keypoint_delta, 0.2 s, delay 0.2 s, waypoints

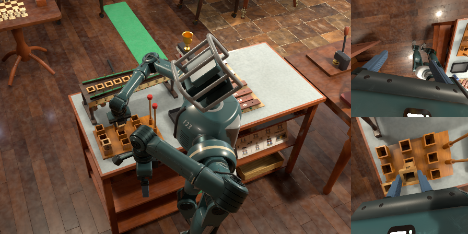R -248 1411 1341, -5 94 34, 92 -8 37, 41. L -78 1066 756, 0 100 0, -9 0 100, 110. Base. Camera 1577, 2 71 70, 100 -2 0

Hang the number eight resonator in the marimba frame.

R505429515503501486477503494 L500500500 B501500500
